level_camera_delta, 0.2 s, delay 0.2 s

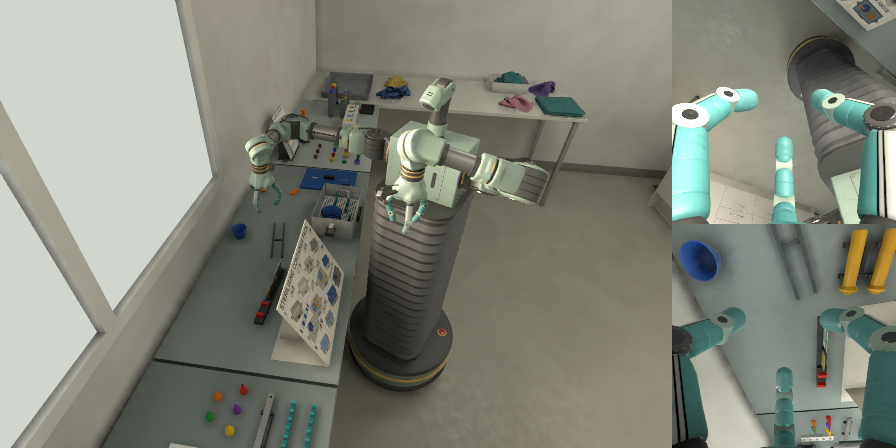R -268 895 1243, -2 100 0, 67 1 -74, 73, tips 0 -46 146, 38 22 146, -38 22 146. L 206 677 861, 0 100 0, -83 0 56, 54, tips 0 35 146, 30 -17 146, -30 -17 146. Base. Camera 1143, 1 63 78, 100 -2 0

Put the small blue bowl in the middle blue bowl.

R420583548499549502511t500496500i505503500m495503500 L500500500t500500500i500500500m500500500 B500500500
